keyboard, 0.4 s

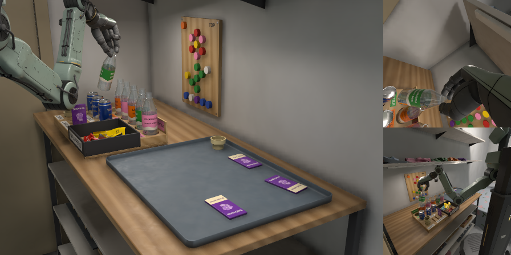R -320 216 1669, 33 93 15, 21 -22 95, 18, tips 20 35 148, 30 72 150, 8 72 150, -13 52 67. Base. Camera 523, 0 31 95, 100 0 0

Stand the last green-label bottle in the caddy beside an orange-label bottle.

> a14 f38 w66 k9 q1 l13 x15 thumb -1 0 -1
